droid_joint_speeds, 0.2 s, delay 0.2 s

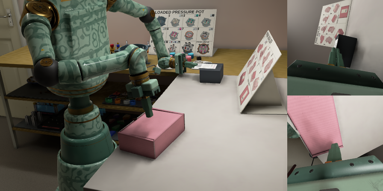R joints 59 45 -65 101 88 -104 -1, 504 -249 929, 20 -3 -98, 97 -12 21, 0. L joints 46 64 -122 64 -62 -95 124, 419 510 856, 97 -23 1, 1 1 -100, 0. Torso joints 381. Base. Camera 1030 -1272 1480, -43 82 -38, 90 44 -8

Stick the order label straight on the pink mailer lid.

[0.00, 0.01, 0.00, 0.01, 0.00, 0.00, 0.01, 1.00, 0.15, 0.29, -0.04, 0.47, -0.13, 0.08, -0.23, 1.00, 0.000, 0.000, 0.000, 0.00]
